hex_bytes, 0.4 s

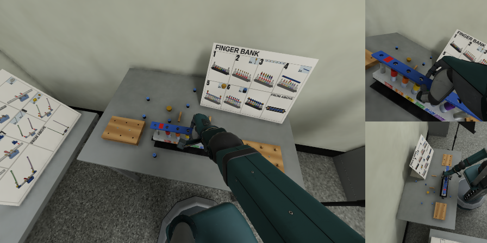R 32 483 245, -31 94 10, 15 -6 99, 13, tips 17 27 107, 17 65 109, 6 45 62. Base. Head 72 59. Camera 1417, 0 86 52, 100 0 0

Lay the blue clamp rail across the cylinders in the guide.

7E07FC86F800800800FFF800800800800800800800800800800800800800800
